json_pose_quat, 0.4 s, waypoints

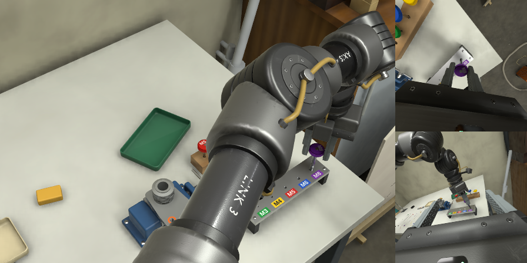R 543 -163 228, 56 83 -7, 80 -56 -21, 110. L 629 4 100, 0 0 -100, -30 -95 0, 29. Camera -6 208 856, 66 2 -75, 5 -100 1
{"right": {"position": [0.543, -0.163, 0.228], "rotation": [0.384, -0.678, -0.273, -0.564], "gripper": 0.110}, "left": {"position": [0.629, 0.004, 0.100], "rotation": [0.001, -0.988, 0.153, 0.002], "gripper": 0.029}}

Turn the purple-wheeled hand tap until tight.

{"left": {"rotation": [0.001, -0.794, 0.608, 0.001], "gripper": 0.025}}
